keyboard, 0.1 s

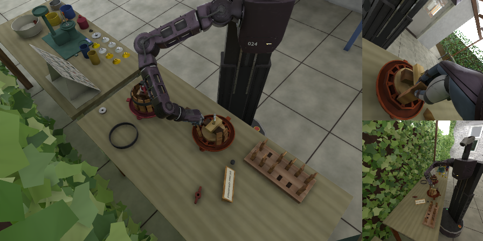R 10 914 581, 22 97 -7, 94 -19 29, 4, tips 13 31 104, 20 48 105, 5 47 105, -9 36 47, -18 35 42. Base. Camera 1082, -5 83 55, 100 7 0

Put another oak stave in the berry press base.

> f2 s1 x4
